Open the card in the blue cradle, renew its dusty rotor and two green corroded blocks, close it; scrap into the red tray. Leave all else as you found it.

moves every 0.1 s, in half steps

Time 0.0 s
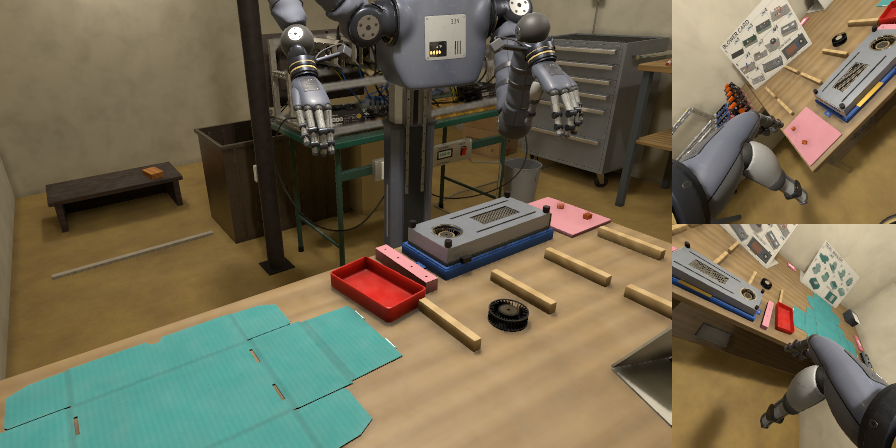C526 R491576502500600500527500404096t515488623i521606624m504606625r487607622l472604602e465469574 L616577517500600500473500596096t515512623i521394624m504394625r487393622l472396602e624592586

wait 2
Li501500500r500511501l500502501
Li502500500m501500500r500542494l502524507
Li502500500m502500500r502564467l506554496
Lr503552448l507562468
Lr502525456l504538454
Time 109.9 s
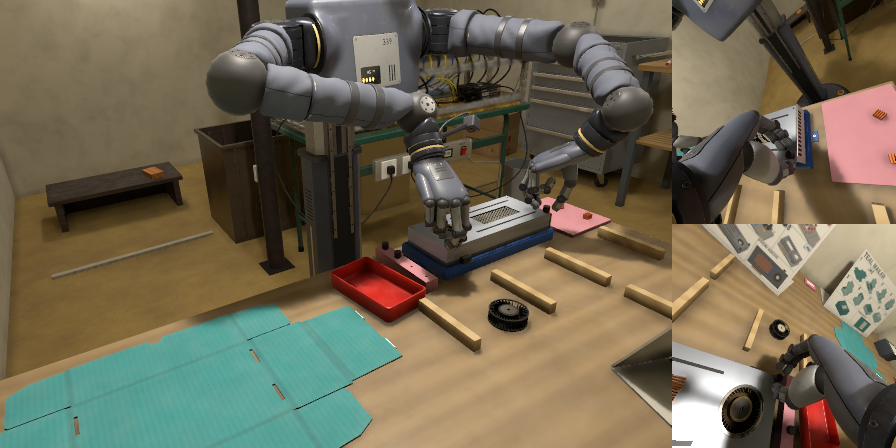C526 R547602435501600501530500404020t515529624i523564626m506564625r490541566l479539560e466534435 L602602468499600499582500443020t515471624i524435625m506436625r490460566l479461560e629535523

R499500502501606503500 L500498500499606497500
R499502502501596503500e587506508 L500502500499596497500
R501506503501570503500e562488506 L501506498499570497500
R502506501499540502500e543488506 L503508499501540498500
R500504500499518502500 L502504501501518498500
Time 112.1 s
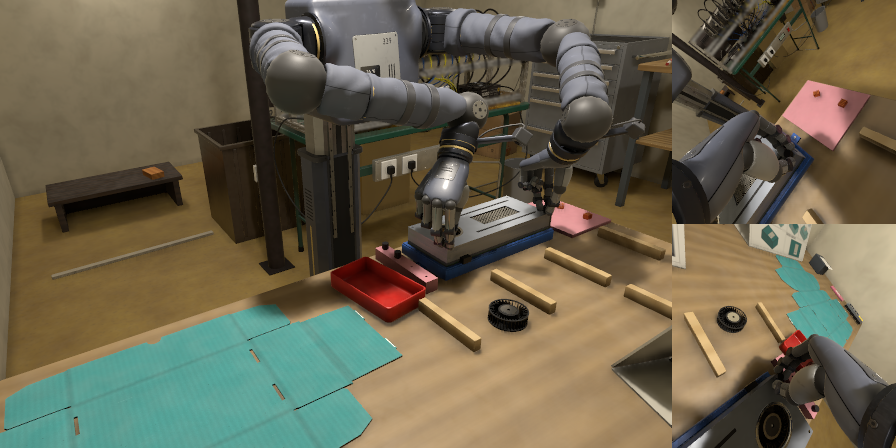C526 R547604436500600500447500415007t515533624i524557625m507554626r490541566l479539560e486535437 L602604468500600500511500401007t515468624i524445626m507446626r490460566l479461560e620533514

Rt501506498i499492498m499498498r500500499l500500499 Lt501491498i499503498m500503498r500500498l500500499
Rt501507498m499497497r500500497l501500497 L501500498t501486496i498504497m499504497r500500497l500500497
R500500500500484500500t501508498 L501500498500484500500t501486496i498506497m499505497l501500497
R502500501500444500500t501508498m500498499r500500497l501501497e465478492 L500500500500444500500m499506497r500500497e515506517
R500500500500412500500i498493498r500500497l501501497 L501498503500410500500t502489497i499508498r500500497l501499497
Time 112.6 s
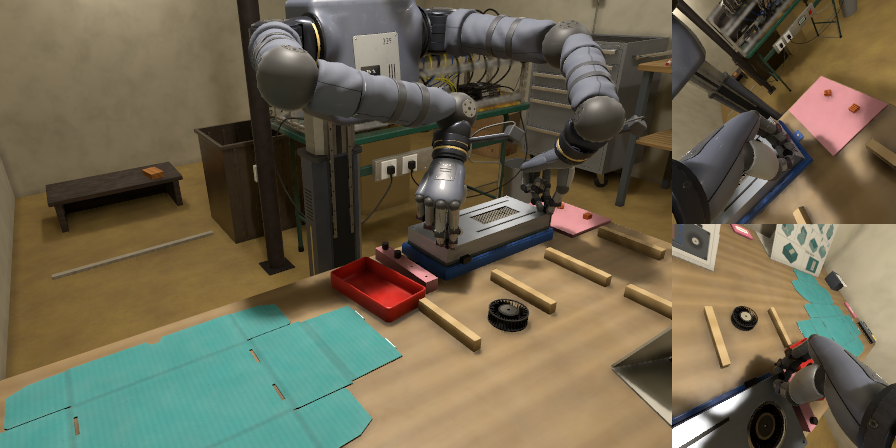C526 R547604436500600500472500404004t515535624i524555626m506553624r490541562l479540556e483533436 L602604468500600500537500407004t514464624i524445625m506446625r490460563l479461556e621534515

R499500502501398498500t501509497e422468493 L501498503500398500500e544508542
R499500502501398498500i498493498m500497499r500500497l500500498 L499500502500398500500i498507498m500505498r500500497
R499500502500398500500t501511497i498492497l500500498e411476503 L500500500497398501500i498505498r500500497l500500498
R501500503500396500500i498491497r500501497l500500498 L502500501497396501500
R501500503501396498500t501512496i497490496m500496498l500501498e420476511 L502500501499396502500e556494583
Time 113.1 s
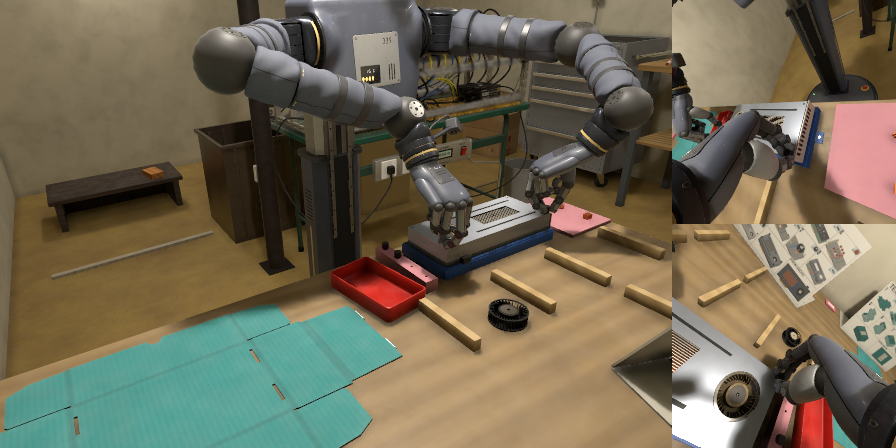C526 R547604436499600500563500423002t515536624i525554626m506554625r490541558l479540553e460526435 L602604468501600500598499478003t514464624i524445626m506447625r491460559l479460553e634536531

R499500502501400498500i497490497m500495498r500501498 L501500503499400502500i498507497r500499498l500499498
R501500503503412499500 L501500503499412502500
R500500504503420499500e503444507 L501498503499420502500e530480561
R501500503501432498500m500495498r499501499l500501499e527428505 L499498502499434502500t502488496r499499499l500499499
R501500503501450498500e528450504 L499498502500450500500
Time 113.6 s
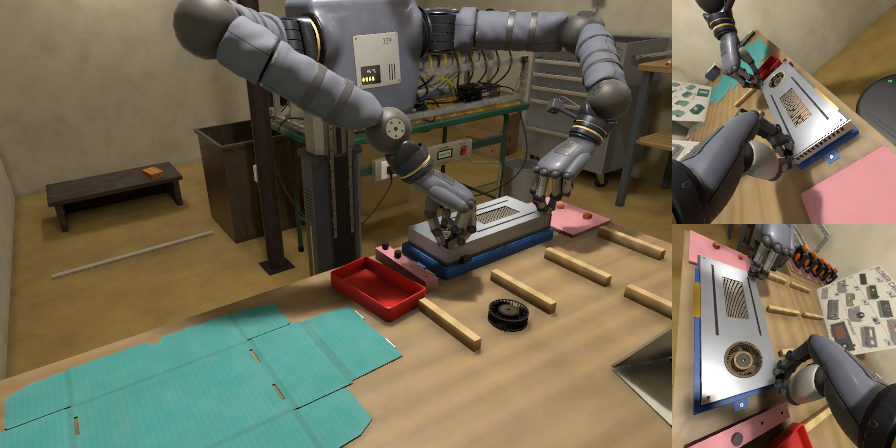C526 R547604436500600500599500487002t514536624i524553626m506554625r490542557l478541551e455513438 L602604468500600500587500550004t514464624i523445625m506447625r490459557l478459551e644532548

R502500501500460500500e510496499 L499498502500458500500
R502500501500462500500e489538495 L499498502498460499500r500498499
R499500502502462501500 L499500502498462499500
R499498502500460500500t503510497i498493497m500498499r500501499 L500500500500462500500e502464508
R499500502500456500500t503509497 L500498500500458500500
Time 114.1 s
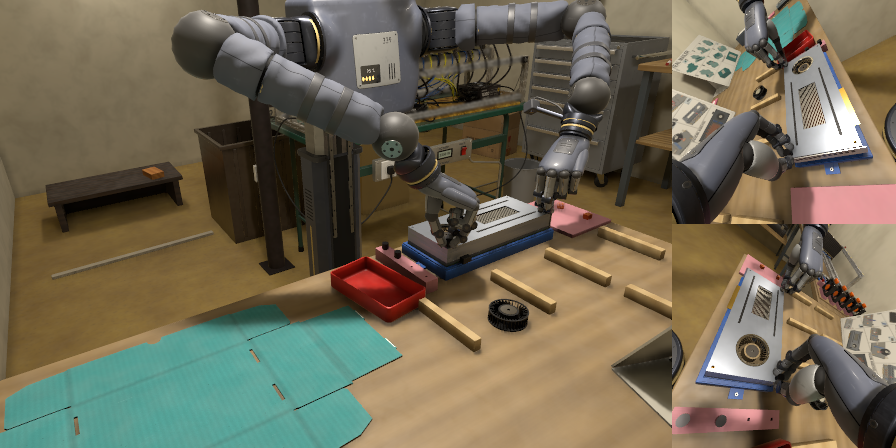C526 R547604435500600500597500523003t514535624i524553626m506553625r490543556l478542551e453520437 L602604468500600500563500578004t514464624i523445625m506447625r490457556l478458551e645525553

R499500502500454500500m500497499 L499500502500454500500
R499498502500454500500m500498499 L499500502500454500500
R501498503500454500500t503510497i498492497m500497499 L499500502502454501500e494480494
R501498503500450500500t503512497i498491497 L499500502502450501500
R501498503500446500500t503511497i498492497 L499498502500446500500
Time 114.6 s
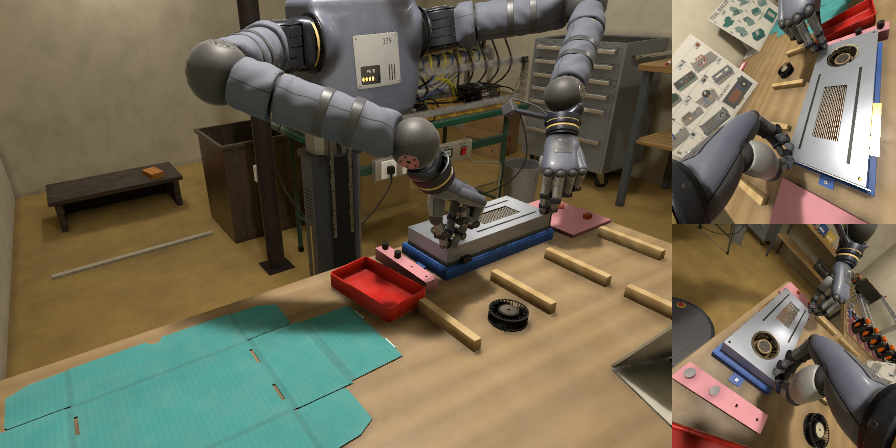C526 R547604435500600500578500563003t515535624i525553626m506553625r490543556l478542551e457530436 L602604468500600501523499597003t514464624i523445625m506447625r490457556l478458551e644517552

R499498502500444500500t503510497m500498499 L499500502500442500500
R499498502500436500500t503512497i497492497m500497499e553510495 L499500502500434500500
R499500502498420499500t503512496 L500498500500418500500
R499498502498404499500e588506499 L500498500500404500500e483530449
R499500502500398500500t502513496i497490496 L500500500500396500500
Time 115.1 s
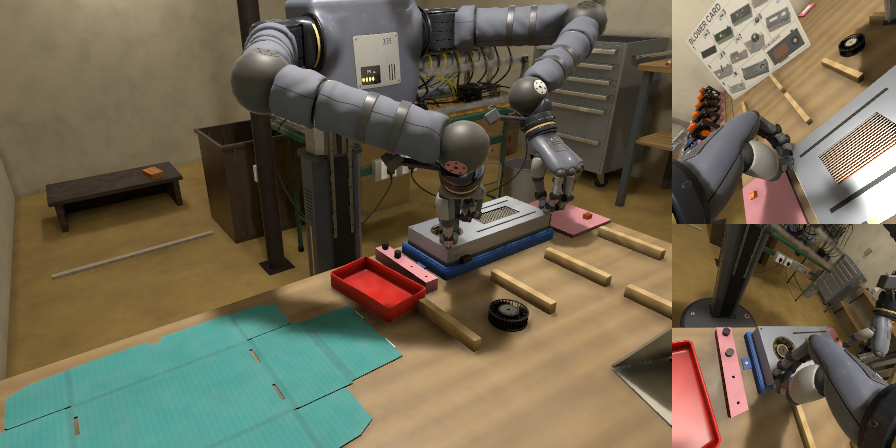C526 R547604436501600500515500599003t515535624i524553626m506553625r490543556l478542551e473534435 L602604468499600500452499588004t514464624i523445625m506447625r490457556l478458551e643527547

R500500500499396502500e598500510 L498498499501394498500e460524418
R500500500497396501500 L500498500501394498500
R500500500497396501500t502514495e577490516 L500498500501396498500e450526421
R500500500499396502500 L500498500501396498500
R500498500499410502500 L500498500503408499500e453516439
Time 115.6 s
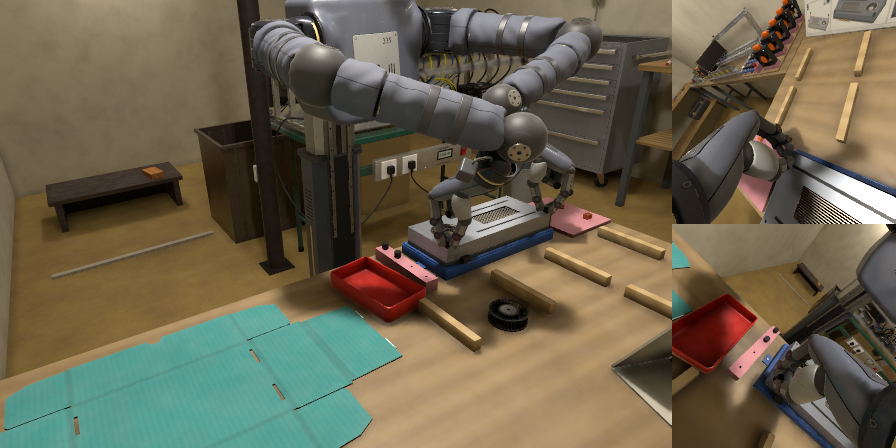C526 R547604436501600501434500575003t515535624i524553626m506552625r490543556l478542551e495533439 L602604468500600499402500520004t513465624i523445625m506447625r490457556l478458551e632534528

R500498500497448501500 L500498500502446501500
L499498502500480500500t503487496i499506498m500504498
L499498502
hold
Rt501509497i498493497m500499499 Lt502492498i499504499m500503499
Rt500502500i500498500m500499500 Lt500498500i500501500m500501500
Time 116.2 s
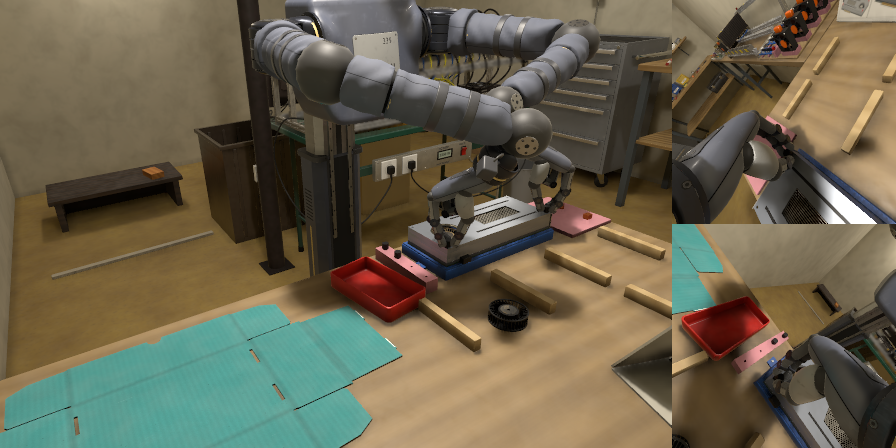C526 R547604436500600500419500559003t515535624i524553626m506553625r490543556l478542551e497532440 L602604468500600499400500496004t514465624i524445626m506446625r490457556l478458551e629535523

R500496500500506500500t500499500i500501500m500501500 L500496500502506501500t500501500i500499500m500499500
R500494500500518500500t500498500i500502500m500502500 L500494500502520501500t500502500i500498500m500498500
R500494500500538500500t500497499i500506500m500504499e482498495 L500492500501540498500t500503499i500496499m500496499
R500494500500570500500t500495500i500508499m500507500r500499501l500500501 L500494500500570500500t500505500i500493500m500493500r500501501l500500501e530474538
R502496501500594500500t500493500i500514498m500511500r500498504l500498504 L499498502500594500500t501506500i500493500m500491500r500502504l500501503
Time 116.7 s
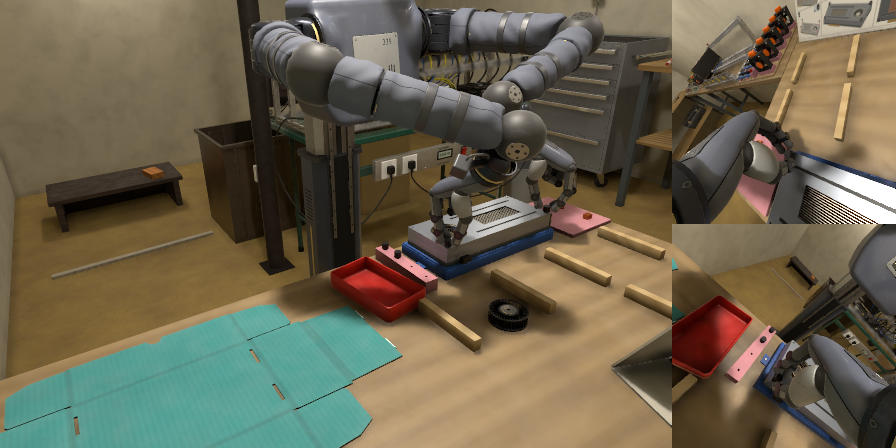C526 R547602436500600500448500585013t515530624i524558627m506559625r490542556l478542551e494532438 L602602467500600500407500536015t514469624i524439625m506440625r490458556l478458551e633531528

R500498500500604500500t500497500i499512498m500508500r500499504l500499503 L501500503500604500500t501502500r500503505l501503504
R497500501500606500500t500501500i500505499m500504500r500499507l501498505e413502485 L501500503500606500500m500497500r500501506l500501504e542472579
R498500499500606500500t500502500i500499500l501500503 L499500502500606500500t501499500l500501503
R498500499500604500500i500497500r500500504l500500503e399492495 L499500502500604500500r500500502l500500502
R499500502500602500500r500500502l500500502 L501502503501600503500r500500502l500500502
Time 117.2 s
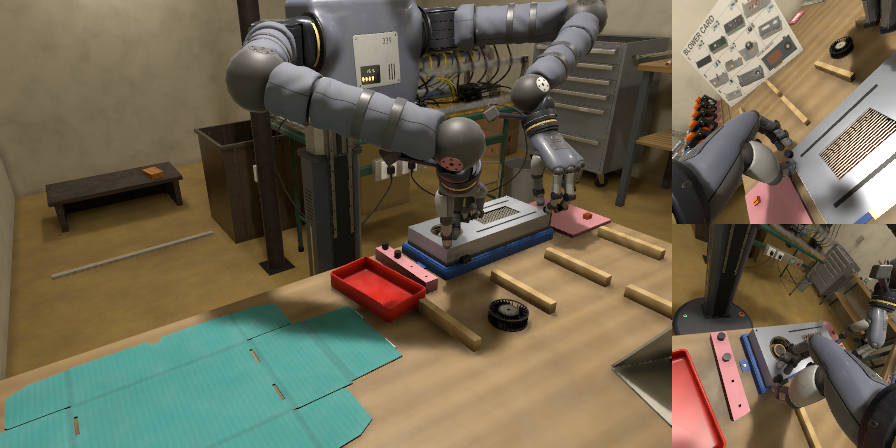C526 R547602436499600500542501591020t515529624i524565625m506565625r490541564l478540557e471533435 L602603468501600501478499597020t515471624i524436626m506435625r490460563l478461556e643525548

R499498502498594499500r500500502e412482504 L501500503501594503500r500500502e507452533
R499500502499572497500l501500501 L502498501499574502500r500500502l501500502
R498500499501552498500r500499501l501500501 L502496497499552502500r500500502l501500502e489450491
R498502499500542500500 L501500498499540502500
R500500500500540500500 L504500498500538500500l500500501
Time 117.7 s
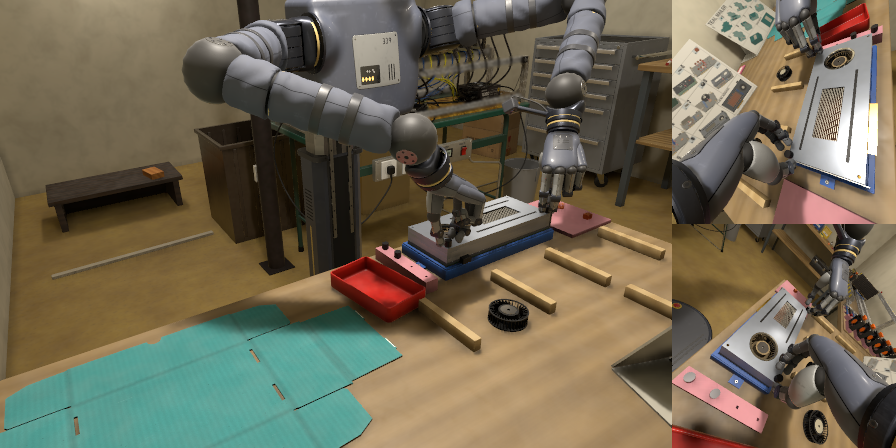C526 R547602436499600500585501552020t515529624i524565625m506565625r490540566l479540559e456529436 L602603468500600500534500594020t515471624i524436626m506435625r490460566l479460559e643513550

R502500501500540500500l500499501e481476504 L503500499500538500500e503512502
R499500502500542500500 L500498500498542499500e515554517
R500500500500544500500 L501502503500546500500
R502500501500546500500e502450504 L502500501500548500500
R500500500499548502500 L500500500500550500500
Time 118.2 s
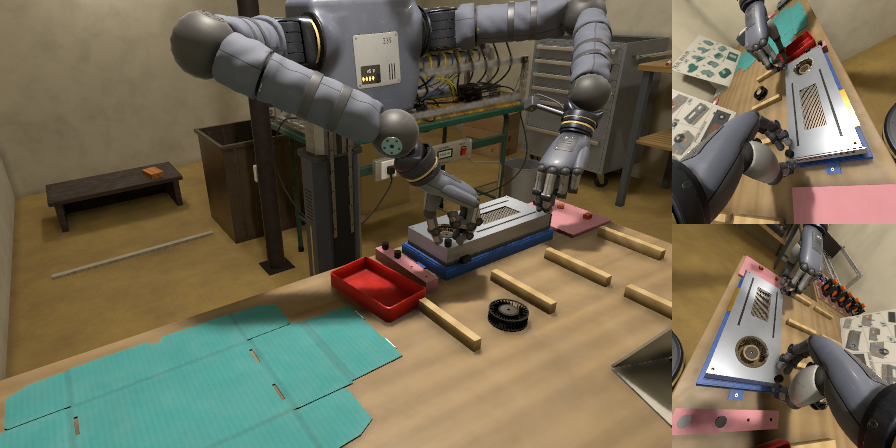C526 R547602436500600500599500514020t515529624i524565625m506565625r490540566l478539560e453520437 L602602468500600500569500572020t515471624i524436626m506435625r490460566l479461559e645523552

R498500499499546502500 L497500501500548500500
R499500502500544500500e516458505 L499500502499544502500
R501500503500540500500e494498501 L500500500500540500500
R502500501500540500500e481534497 L498500499500540500500
R499500497500540500500e472552496 L498500499500540500500
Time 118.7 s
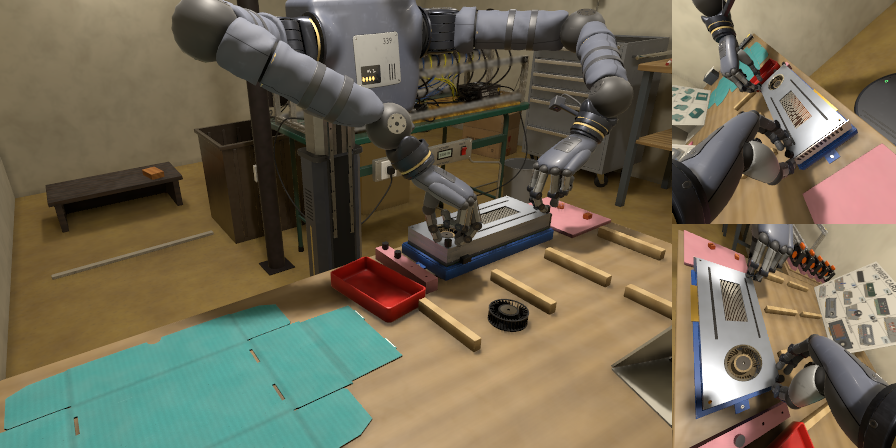C526 R547603436499600500597501475020t515529624i524565625m506565625r490540566l478539560e454514438 L602602468500600500592500540020t515471624i524436626m506435625r490460566l479461559e643531548

R497500498500544500500e473558497 L498500499500542500500
R498500499500564500500e488574497 L500500500501564498500
R501500498500590500500 L502500501499590497500
R499500497500604500500 L500500500500602500500
R501498498497606501500 L501502498500604500500e444506413
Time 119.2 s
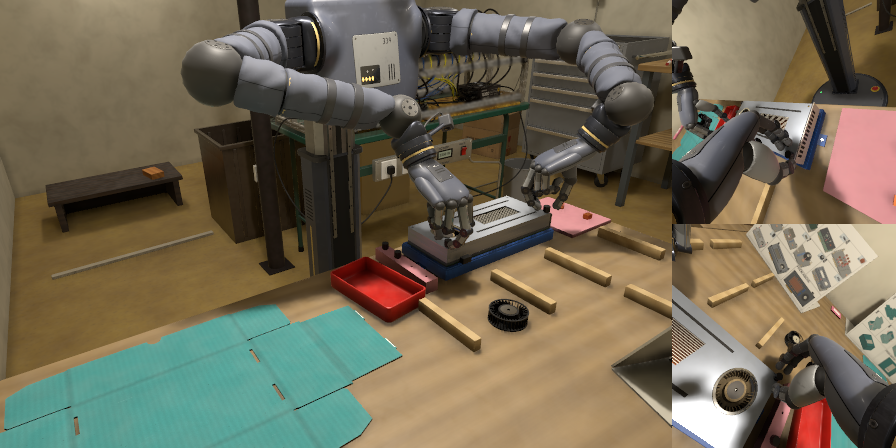C526 R546602436500600501554501416020t515529624i524565625m506565625r490540566l478539560e455530436 L602602468500600500595500467020t515471624i524436626m506435625r490460566l479461559e636535533

R502500501499606502500 L501502498501606498500
R502500501499606502500e600520495 L500500500501606498500e438490425
R501502503499606502500e599520501 L499500502501606498500
R501500503501604503500e591512506 L500498500499604497500
R501504503501580503500e571498507 L501504498499580497500
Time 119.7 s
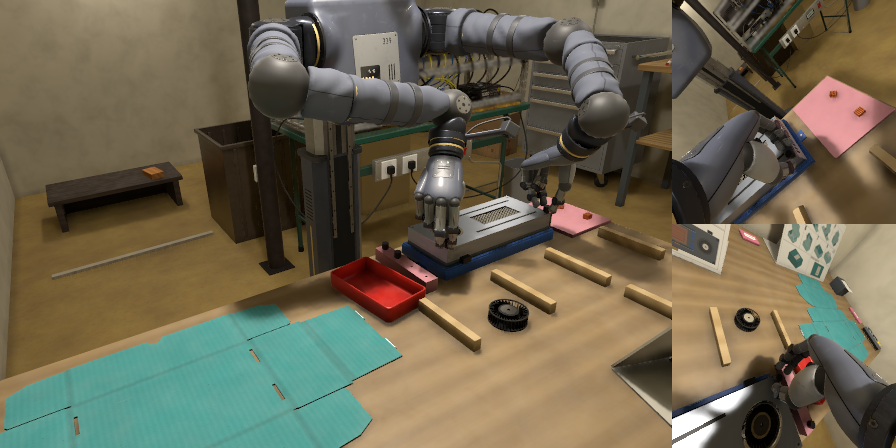C526 R547602436501600500462501407020t515529624i524565625m506565625r490540566l478539560e479536436 L602603468499600500527500404020t515471624i524436626m506435625r490460566l479461559e622533516

R501508503501552503500e552488507 L501508498501552498500
R499506502499526502500e528486504 L502506501501526498500
R500502500
R500500500
L500500500500500500500
L500500500
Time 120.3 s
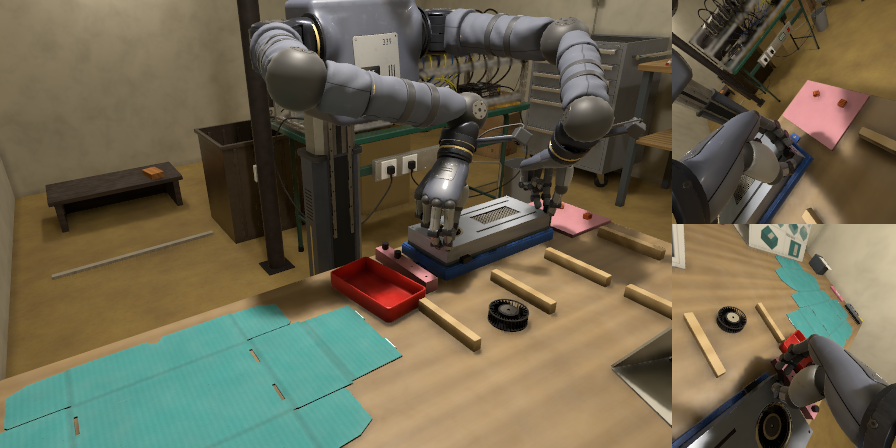C526 R547604436500600500447500415020t515529624i524565625m506565625r490540566l478539560e486534437 L602604468500600500511500401020t515471624i524436626m506435625r490460566l479461559e619533513

Rt500503500i500497500m500497500 Lt500497500i500504500m500503500
Rt500504500i500495500m500495500 Lt500496500i500505500m500505500
Rt500504500i500495500 Lt500496500i500506500m500505500
Rt500504500i500495500m500495500 Lt500496500i500506500m500505500
Rt500504500i500495500m500495500 Lt500496500i500506500m500505500
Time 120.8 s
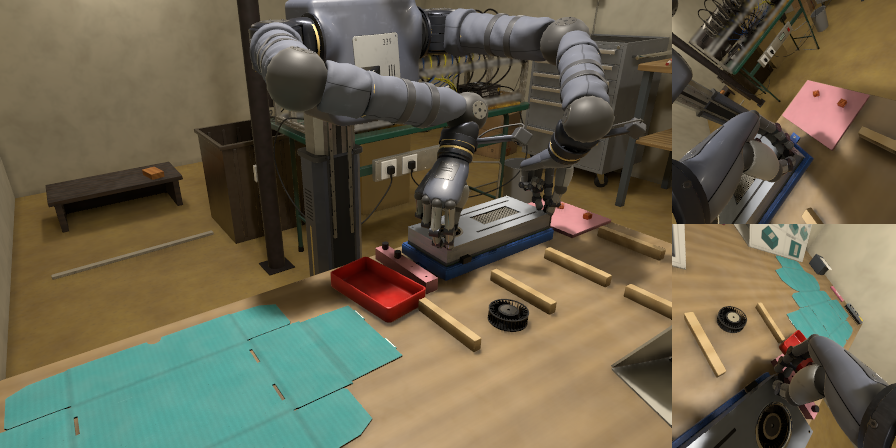C526 R547604436500600500447500415011t515533624i524559626m506560625r490540566l478539560e486534437 L602604468500600500511500401010t515467624i524442626m506441625r490460566l479461559e619533513

Rt500504500i500495500m500495500 Lt500496500i500506500m500505500
Rt500499500i500494500m500495500 Lt500501500m500505500
Ri500499500m500495500 Lt500499500i500503499m500501500
Rt500503499i499497499m500499499 Lt500493498i499504498m500502498
Rt501509498i498495498m500498498r500501499l501500499 Lt501487496i498506497m500504497r500500497l500500498
Rt501513496i498493497m500496497r500500497l501500497 Lt501485495i498507497m500506497l501500497
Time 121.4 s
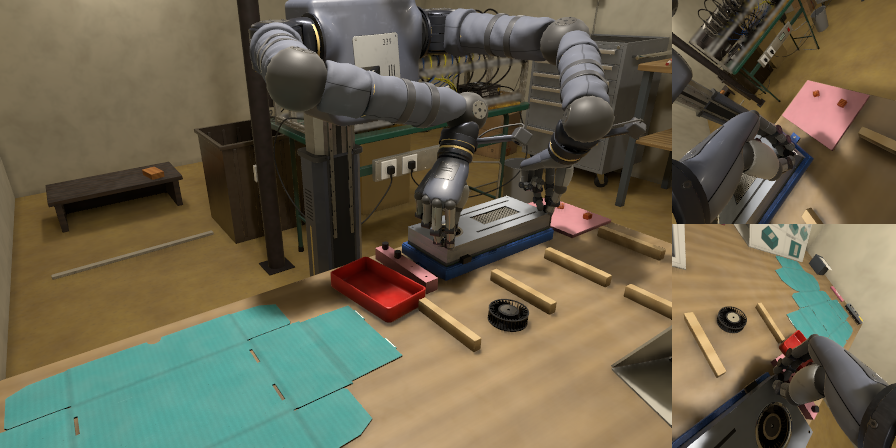C526 R547604436500600500447500415005t515534624i524556626m506554625r490540566l479539559e486534436 L602604468500600500511500401005t515465624i524446626m506445625r490460565l478461559e619533513

Rt501510497i499494498m500497498 Lr500500497
R500500500500496500500r500500497 L499500502500496500500r500500497l501499498
R500500500500462500500r500500497l501501497 L499500502500462500500r500500497l501500498
R500500500501422498500 L499500502500420500500l500500498
R498500499501402498500r500500497e425470491 L499500502500400500500t502487496r500500497l500500498e541512543
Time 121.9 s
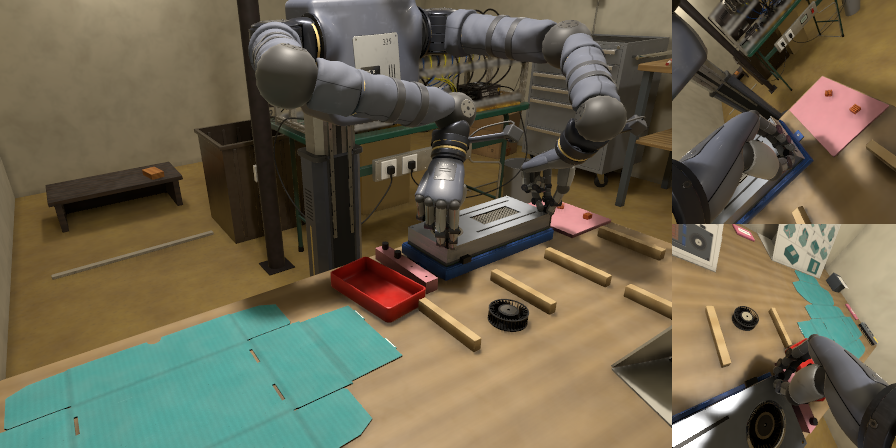C526 R547604436500600500465500406004t515536624i525555626m506554624r490540562l479539555e480532436 L602604468500600500530500405004t515464624i524446625m507445625r490460561l479460555e622535516

R500500500500398500500i498494498m500497499r500501497l500500498 L500500500500398500500
R500500500500398500500e411476503 L500500500500398500500r500499497l500499498e553502562
R500500500500396500500t501511497i498493497m500496498r500501497l500500498 L500500500497398501500
R501500503501396498500t501509498i498494498m500497499l500501498e417478511 L500500500497398501500e557496581
R501500503501398498500t501511497i498493497r500501498 L500498500499398502500r499499499l500499499
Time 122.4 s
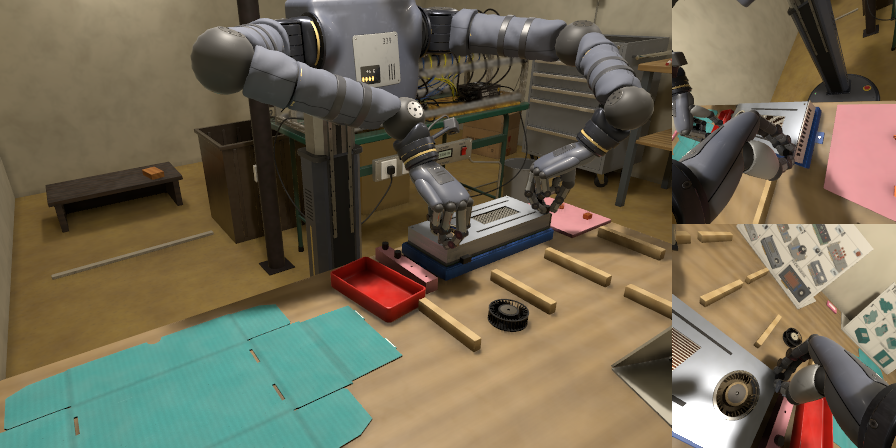C526 R547604435499600500565500424003t515536624i524555626m506554625r490541557l479540552e458525436 L602604468501600500598499479004t515464624i524446625m507445625r491459557l479459552e636535533

R501500503501406498500t502512496i498492497m500496498l500501499e459464509 L500498500499406502500e544486576
R501500503503416499500m500495498r499502499l500501499 L500500500499416502500
R501500506503428499500e520434506 L500500500500428500500r500499499l500500499
R502500504501444498500 L500498500499444502500
R501500503498456499500e518474502 L500498500499456502500
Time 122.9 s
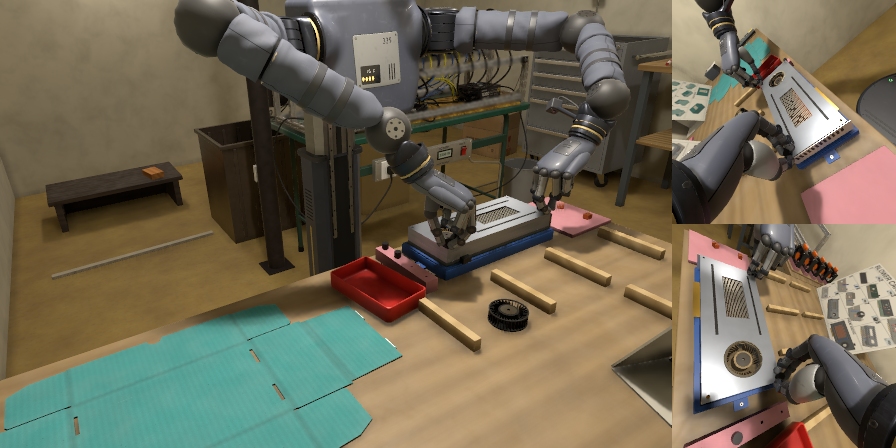C526 R547604435499600500599501486003t515536624i524556626m506554625r490543556l478542551e456511438 L602604468500600500587500550004t515465624i524447625m507445625r490458556l478458551e644531549

R502498504500462500500e492522497 L500498500500460500500
R502500504503462499500e490526496 L500500500501462498500e504470512
R501498503501460498500e474560496 L500500500500462500500
R501498503500458500500 L500500500500460500500e497452498
R500498504500456500500 L500500500500458500500
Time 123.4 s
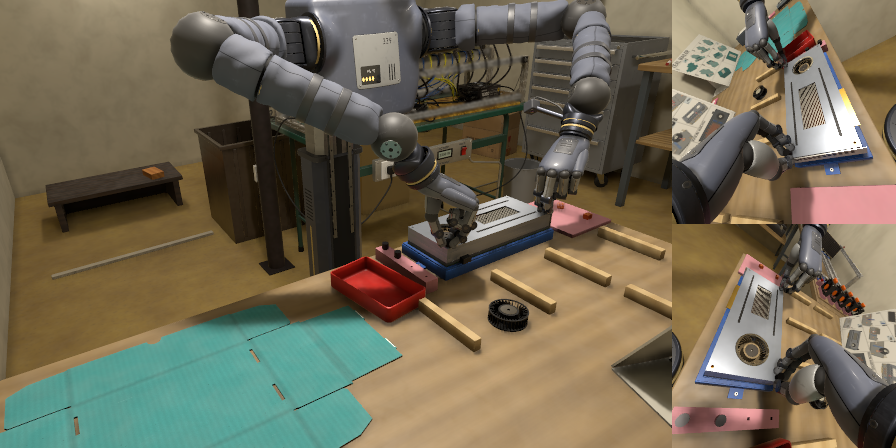C526 R547604435500600500598500518003t515536624i524555626m506553625r490543556l478542551e453522437 L602604468500600500565500576004t515464624i524446625m507445625r490458556l478459551e645523552

R500498504500454500500t501511497i498493498m500497499 L500500500500456500500
R500498504500454500500t501512496i498493497m500496498 L499500502500456500500t503487496i498506498m499506497r500499500e495470497
R500498504502452501500t501513496i498492497 L499500502500452500500e505510510
R500498504502444501500 L499500502500444500500
R500498504500438500500e545518493 L499500502500438500500e507522507
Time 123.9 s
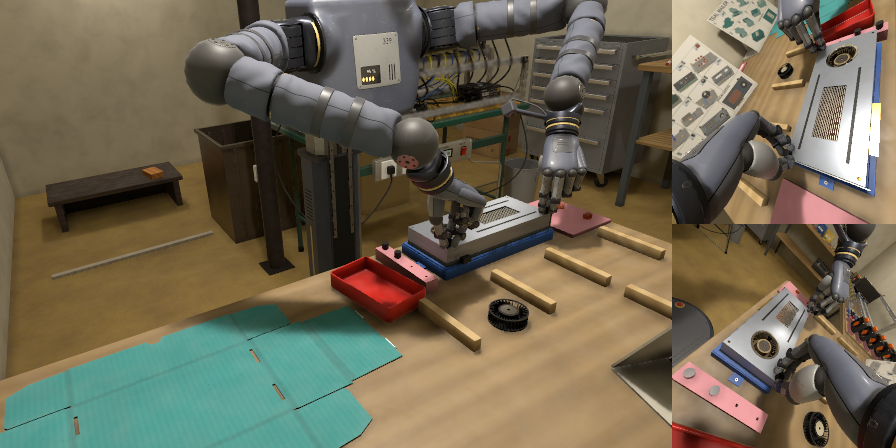C526 R547604435500600500581500558003t515536624i524555626m506554625r490543556l478542551e458530436 L602604468500600500529500596004t515464624i524446626m506445625r490457556l478459551e644519553

R500498504500432500500 L500500500500432500500e504542498
R498498503500418500500 L500500500500418500500
R500498504499404502500 L500500500500402500500
R499498502499398502500e598508503 L500500500500396500500e474528433
R499498502499396502500 L500500500500396500500
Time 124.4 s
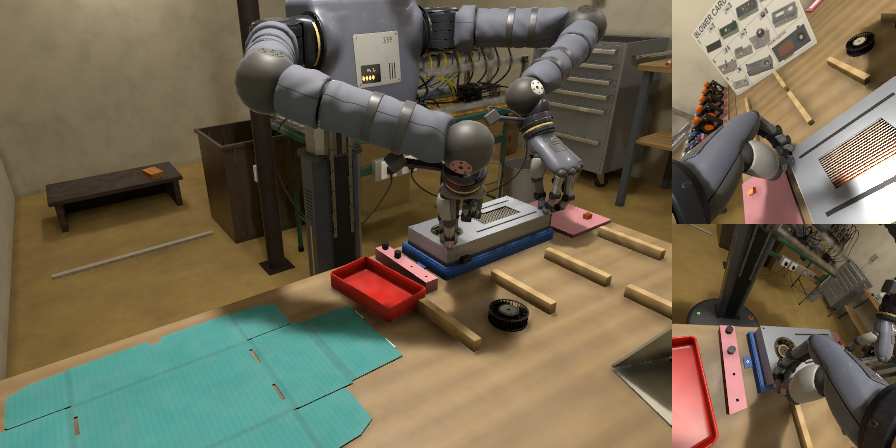C526 R547604435501600499520500598003t515535624i524555626m507553625r490543556l478542551e477534435 L602604468499600500455499589003t515464624i524446626m506445625r490457556l478459551e642529545

R499498502499396502500e591494513 L500498500501396498500e457522418
R499498502499396502500 L500500500501394498500
R499498502499396502500 L500500500501394498500e448528425
R497498501499402502500 L499498502503402499500e451520436
R497498501498438503500 L499498502503438499500
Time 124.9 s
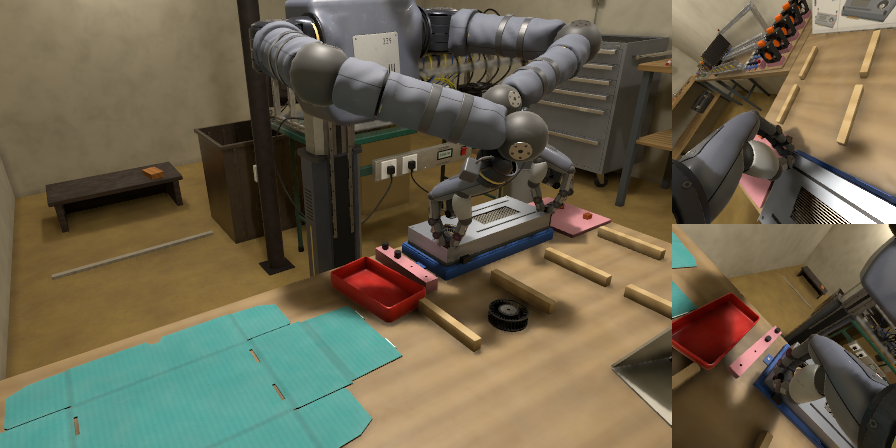C526 R547604436501600501431501573003t515535624i524555626m507553625r490543556l478542551e496532439 L602604467500600499401500514003t515464624i524447626m506445625r490457556l478459551e630536525

hold
R500498500499496502500t501512496i499494498m499498499
Rt501510497m499499499
Ri499495498
R497498501t501509497
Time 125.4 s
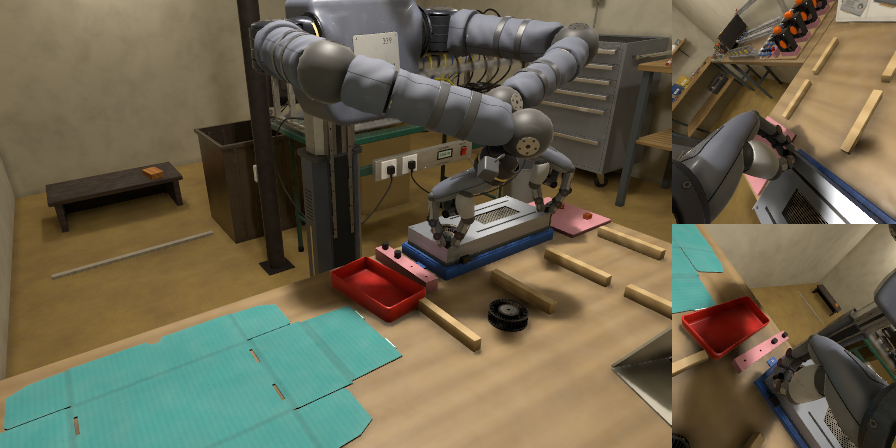C526 R547604436500600500419500559004t515536624i525555626m506554625r490543556l478542551e498532440 L602604467500600500400500496004t515464624i524446626m506445625r490457556l478459551e629536524

hold
Rt501510497i498494498
Rt501511497
Rt501513496i498493498m500497499
hold
Ri498492497
hold
Rt501507498i499496498m500499499 L499498502t502493498i499503499m500503499
Rt501500500i500501500m500501500 L499496502t500501500i500501500m500501500
R499494502500510500500t500499500i500502500m500502500 L499494502500508500500t500502500i500499500m500498500
R499492502500524500500t500497500i500503500m500503500 L499492502500522500500t500503500i500497500m500497500e511484512
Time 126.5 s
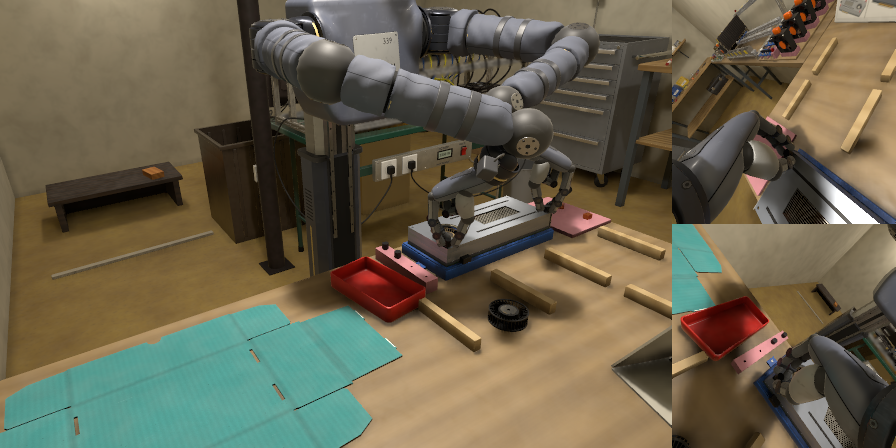C526 R547603436500600500421500561006t515534625i524557626m506555625r490543556l478542551e497532439 L602603468500600500400500499006t515466625i524445626m506444626r490457556l478459551e629536524

R499492502498548499500t500497500i500504500m500504500 L499492502500548500500t500503500i500496500m500496500e523476527
R499496502498578499500t500493500i500508500m500508500r500499502l500499501e458504488 L500494500500580500500t500506500i500490500m500493500r500501502l500501501e538470548
R500500500500598500500t500496500r501497503l501498505 L499500502500598500500t500503500i500492500r500500504l501503503
R500500500501604498500t500498500i499504500r500498506l500499504e425504483 L500500500500604500500r500501504l501502505e549474576
R500500500501606498500r500499504l501498504 L500498500500606500500r500503504
